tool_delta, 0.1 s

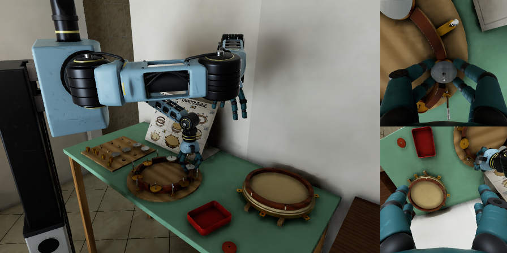R 135 287 849, 0 100 0, -46 0 89, 112, tips 19 -66 131, 19 66 131, -19 66 131, -19 -66 131. L -3 612 1005, 0 100 0, 95 0 31, 30, tips 19 23 131, 19 -23 131, -19 -23 131, -19 24 131. Base. Camera 651, 0 38 92, 100 0 0

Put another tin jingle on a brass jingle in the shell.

R500500500500500500500 L500500500500500500513t500505500i500493500m500494499r500505499 B500500500
